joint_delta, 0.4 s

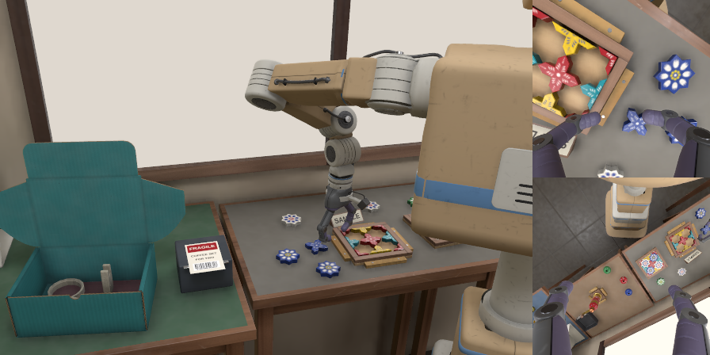R joints 156 -14 -128 67 -74 79 69, 343 -52 512, 0 0 -100, 0 100 0, 126, tips 0 -74 146, 0 74 147. L joints 64 75 -103 123 -59 -26 110, 207 406 45, 0 0 -100, -92 38 0, 50, tips 0 34 131, 0 -33 131. Torso joints 595. Base. Camera -889 173 732, 84 33 -43, 37 -93 1

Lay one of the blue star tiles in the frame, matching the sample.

R498501496499502500498500 L420693462453677562067501t500501501i500499500 B500500500
